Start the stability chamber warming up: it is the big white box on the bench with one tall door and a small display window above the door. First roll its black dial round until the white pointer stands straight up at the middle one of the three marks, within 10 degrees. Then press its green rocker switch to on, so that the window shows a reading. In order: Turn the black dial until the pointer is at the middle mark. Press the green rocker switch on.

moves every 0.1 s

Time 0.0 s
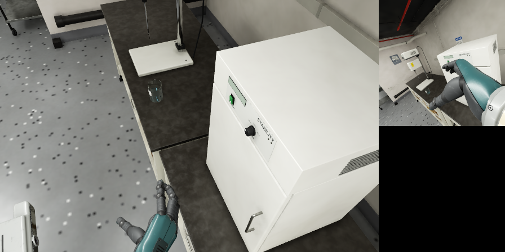C551 R473649313458539582576465555096t515488623i521606624m504606625r487607622l472604602e509707228

R498500501
R504503505501501497500t500506501i500494501m500494500r500494500l500496502
R513508512502501493500t500511501i500489501m500488500r500488500l500491504
R523515520504502489500t500511501i500488501m500488500r500488500
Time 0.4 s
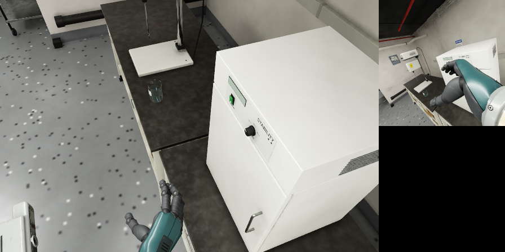C551 R477651316462540584574459553085t515497624i521596626m504597625r488597622l472598605e511710230

R530519527505504485500t500505500i500495500m500495500r500495500l500496502
R533522531506505483500t500502500r500496500l501496502
R532522532506506483500t500512501i500495500m500497500
R531522531506507484500t500503500i500498500m500497500l500498501
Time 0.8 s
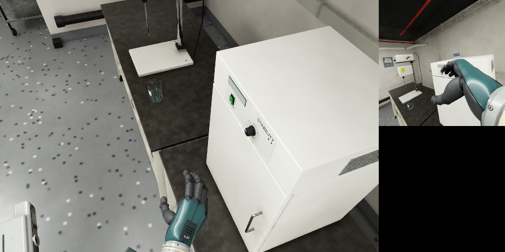C551 R493661329479540589565438543071t515506625i521590626m504593625r488592622l473593608e517724240

R530521531507508485500t500510500i500496500m500497500
R529520531507509485500t500496499i500501500
R528520531507510485500
R526518531506511486500e498527510
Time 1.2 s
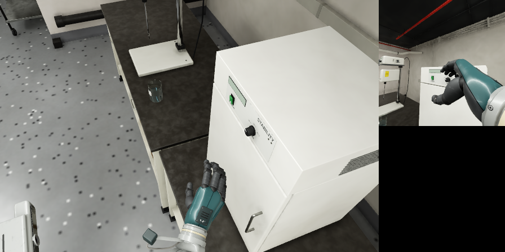C551 R507670343499533594555421528072t515504624i521591626m504591625r488592622l472593608e519740249

R524516531505511486500t500498500
R521512529504512485500
R518509528502512486500
R515506526500512486500
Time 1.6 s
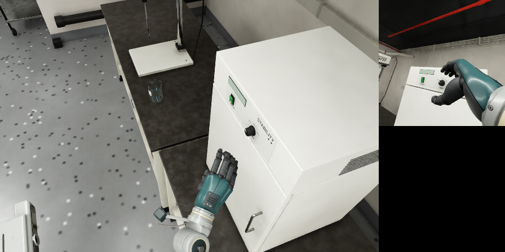C551 R518675356522528594540410517073t515503624i521591626m504591625r488592622l472593608e519742250

R512503524498512486500
R509501521496513487500
R508500519495513487500
R506501519495513487500
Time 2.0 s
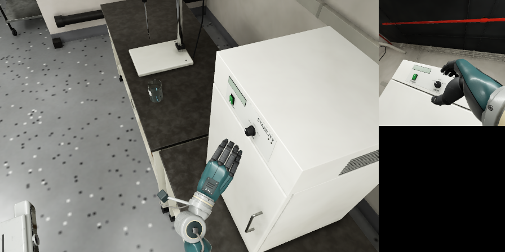C551 R524676364544527586525405517073t515503624i521591626m504591625r488592622l472593608e521738258

R505500518495513488500
R504500516495513488500
R503499515495513488500
R503500515495514488500e500502524
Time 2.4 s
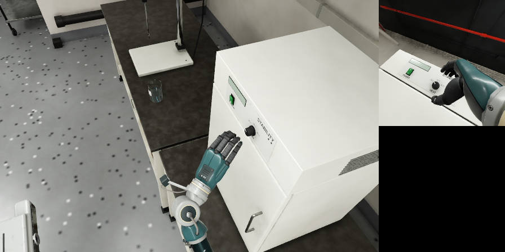C551 R527676371565524573512403521073t515503624i521591626m504591625r488592622l472593608e521741272

R503500515496514488500
R504500515496514488500
R503500515496514489500
R503500515497514489500
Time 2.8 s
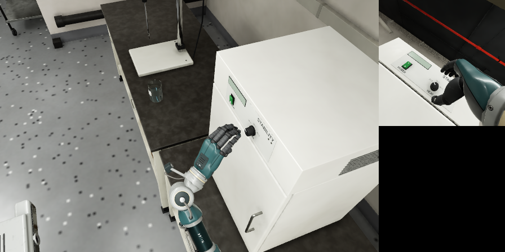C551 R530676377580517558502403526073t515503624i521591626m504591625r488592622l472593608e520742283

R503500515497514488500
R503501514498513489500
R502501512498511490500
R501500509499509492500
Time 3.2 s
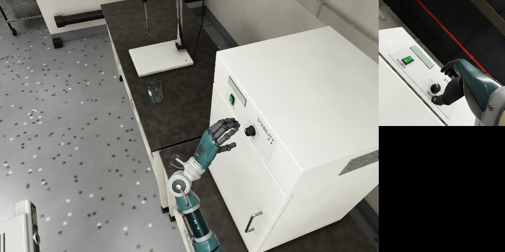C551 R533676383592503539490405531073t515503624i521591626m504591625r488592622l472593608e518744292

R500499506499506494500
R499499503499504497500
R499499500
hold
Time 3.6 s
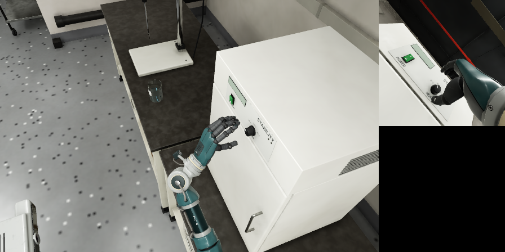C551 R533676384594500534489406532073t515503624i521591626m504591625r488592622l472593608e517744295

hold
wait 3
R496499499
R496498499
hold
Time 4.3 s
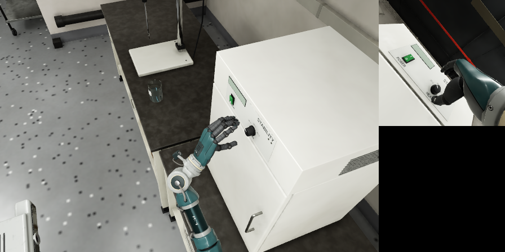C551 R533676384594500535489406532073t515503624i521591626m504591625r488592622l472593608e517745295

hold
hold
R507500498t500506500i500496500m500494500r500495500l500491501
R516500498t500512500i500490500m500489500r500489500l500485501e504498488
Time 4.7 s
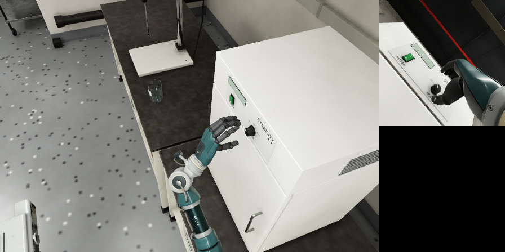C551 R535676384594501535489406532067t515506624i521588626m504587625r488588622l472586609e517745295

R521500498501500499500t500512500i500489500m500488500r500488500l500486501e504497487
R519499498t500511500i500489500m500488500r500488500l500488500
R513500500t500510500i500488500m500488500r500488500l500488500
R507499501t500509500i500487500m500488500r500488500l500489500
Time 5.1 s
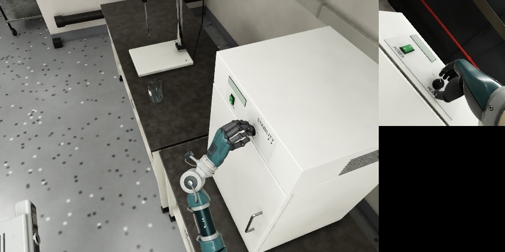C551 R543677384594499535488406531036t515521624i521572626m504571626r488572622l472569609e518744291

R503499501t500509500i500487500m500489500r500488500l501495500
Rt500510500i500493500m500494500r500495500l501497500
R499499499t500499499i500498499m500500499r500494500l500497500
Rt501505498i500496498m500499498
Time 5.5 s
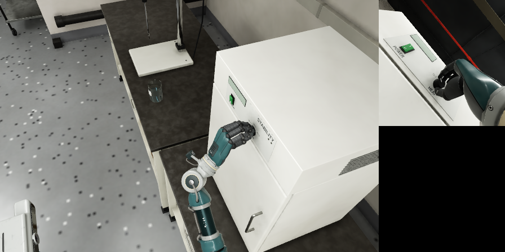C551 R544676384594499535488406531026t515525624i521566626m504566625r488562622l472563609e519744291

Rt501511496i500492497m500497498
Rt501512497m500496499
Rt500508498i499494498
R498499499502500501500t500508498i499493498r500499500l500499500
R498499499509499504500
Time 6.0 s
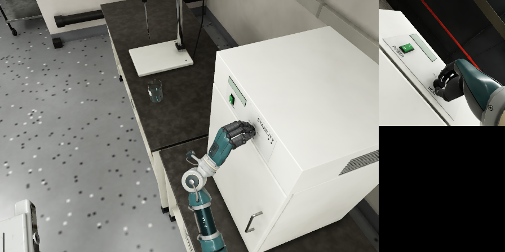C551 R544676384594500535489405529023t515527624i521565625m504565625r488560622l472562609e518744291

R498499499518499507500
R498498499527500510500
R498498499533501512500e481517537
R498498499535500513500
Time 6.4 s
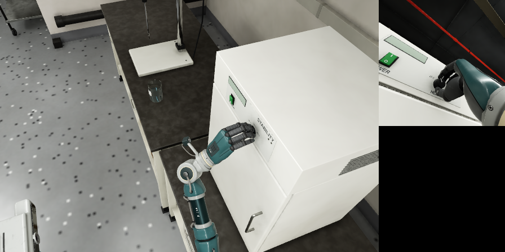C551 R544676384594499535504401488023t515526624i521564625m504564625r488559622l472562609e513751303

R498497499535500513500t501510498
R499498499532500513500t501513497i500493498m500496499
R499498499528500511500t502515497i500492498e481499530
R498498499521501508500t502515496
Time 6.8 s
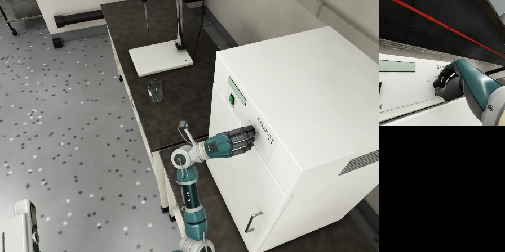C551 R544676384593500536520418446023t515527624i522564625m504564625r488559622l472562609e503753318

R499498499514501505500t502516496i499491498m501495499r500499500l500499500
hold
hold
R499498499500500500500
hold
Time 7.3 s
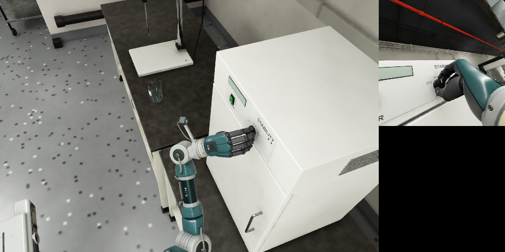C551 R544676384594500535523424439022t514526624i521563625m504564625r488558622l472561609e500753322

Rt502512497i500494498m500496499
R498498499t501504499i500498499m500499499
R497498499t500499500i500501500m500501500r500501500l500501500
R494498498t500499500i500501500m500502500r500502500l500502500
R491499496t500499500i500502500m500502500r500503500l500503500
R486499495t500499500i500503500m500503500r500503500l500503500
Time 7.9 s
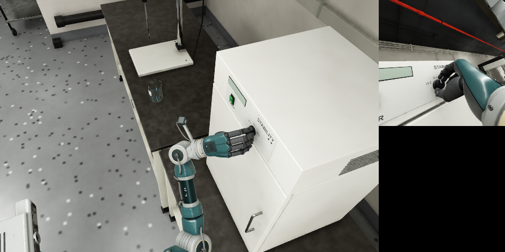C551 R543676384594500535522424439026t514524624i521565625m504565625r488560622l472562609e500753322

R482499495t500495500i500508500m500507500r500507500l500507500
R479499504i500507500m500507500r500510500l500511500
R477499516t501497500i500505500r500511500l500511500
R477498529e485490521
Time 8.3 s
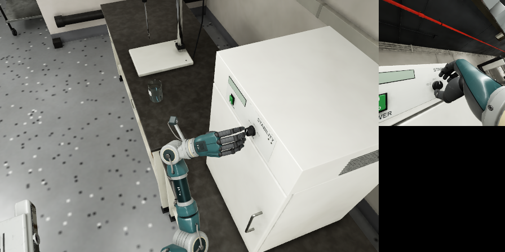C551 R535676385594500535522424439038t514520624i521573625m504573625r488571622l472574609e497753325

R477497537e482485525
R479497540l501500500
R482497540
R485497537
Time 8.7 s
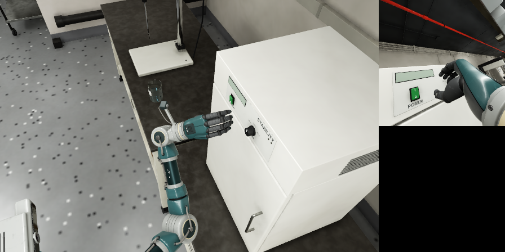C551 R527675403594500535522424439039t515519624i521573625m504573625r488574622l473576609e488746337

R488498532
R492498523
R496498514
R498499506
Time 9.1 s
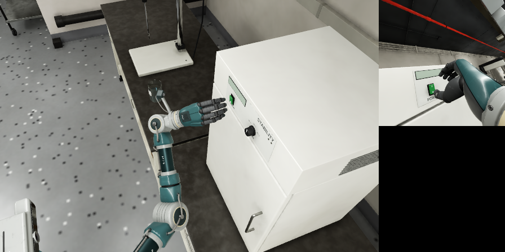C551 R524675414594500535522424439039t515519624i521573625m504573625r488574622l473576609e481740343

hold
hold
Ri500501500
Rt515508501i500511501m500505501r500501500
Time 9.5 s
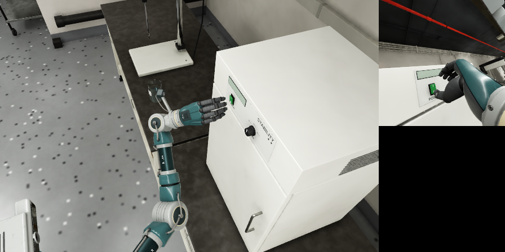C551 R524675414594500535522424439039t516520624i521574625m504574625r488574622l473576609e481740343

Rt539526494i502532497m500522503r499512501l498504500
Rt550546478i504554483m500555495r498530500l494518496
Rt535559462i504550477m500567479r496557485l491531489
Rt501560456i503531479m500549476r496553477l490537479
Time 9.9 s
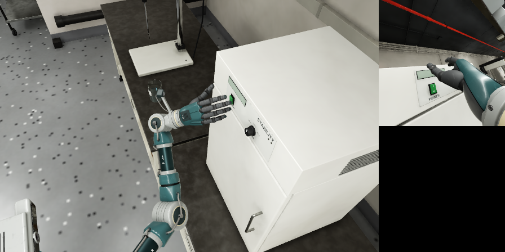C551 R524675414594500535522424439046t573575595i526633607m504639615r484623616l465602602e481740343

Ri502515486r497533478l494524485
Rt489514490i500504496m501505496r499509492l498510492
Rt499498503i497494507m500492507r500499501l499504496
Rt497485511i491462526m499457521r501477516l500495504
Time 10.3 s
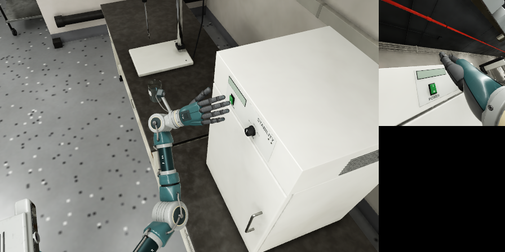C551 R524675414594500535522424439026t561599579i524636605m504644612r483639604l461620589e481740343

Rt488473513i491431527m500412504r504427513l505459515
Rt475462506i494427515m502410465r507407476l514426497
Rt468460494i500447500m503446450r506433449l516433465
Rt478471493m502484466r503476456l504465461
